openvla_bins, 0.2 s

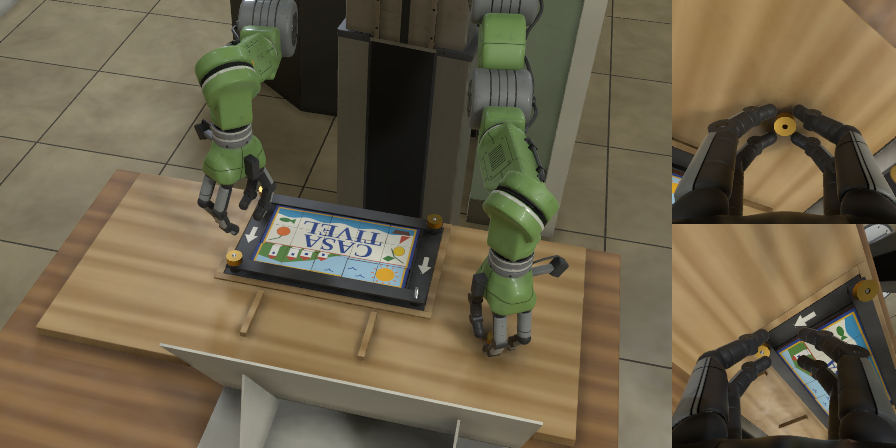R -155 -15 1382, -1 75 66, 72 -45 53, 32, tips 18 -24 147, 18 24 147, -18 24 146, -18 -24 147. L 235 165 1278, -1 75 67, 26 64 -72, 17, tips 18 17 147, 18 -16 147, -18 -16 146, -18 16 146. Base. Camera 1004, 1 -75 -66

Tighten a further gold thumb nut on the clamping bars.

133 114 141 130 64 71 65 128 128 128 128 128 128 128 128 128 128 128 128 128 128 128 128 128 128 33 128 128 128 128 128 128 128 128 128 128 128 128 128 128 128
